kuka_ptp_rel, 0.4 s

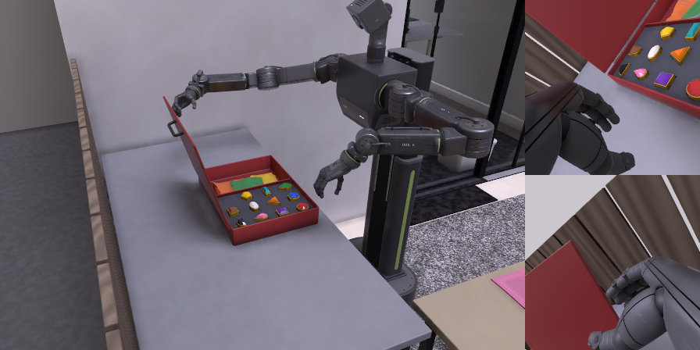R joints 72 39 -56 42 138 -54 7, 711 -247 313, 3 98 -21, 100 -3 -2, 42, tips 12 12 105, 17 67 105, 3 67 105, -10 67 102, -23 69 92. L joints 85 95 -89 128 80 -50 14, 420 340 203, 1 0 -100, -93 37 -1, 35, tips 12 -16 105, 18 -63 105, 3 -63 105, -11 -64 102, -23 -65 92. Torso joints 733. Base. Camera 1042 1348 951, -32 -80 -51, -92 38 -2

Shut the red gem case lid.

R: PTP_REL {A1 3.35, A2 -4.08, A3 -2.46, A4 -5.43, A5 -3.06, A6 5.43, A7 9.71}
L: GRIP(35.0)
